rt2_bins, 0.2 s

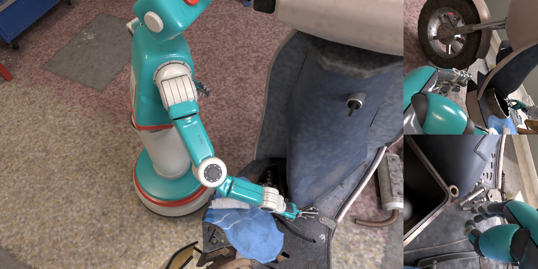R 328 -412 340, -9 -6 -99, 97 -22 -7, 16, tips 14 44 73, 14 71 81, 2 67 83, -6 25 38, -14 25 36. L 192 90 475, 10 -98 17, -90 -2 44, 63, tips 10 8 81, 14 -69 82, 3 -70 83, -8 -70 80, -19 -69 68. Camera 71 -689 1342, 7 56 -83, 96 -28 -11

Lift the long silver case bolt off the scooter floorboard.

0 139 131 125 124 128 126 193 128 128 128 128 128 128 128 128 128 128 128 128 128 128 128 128 128 128 128 128 128 0 128 128 128 128 128 128 128 128 128 128 128 128 128 128 128
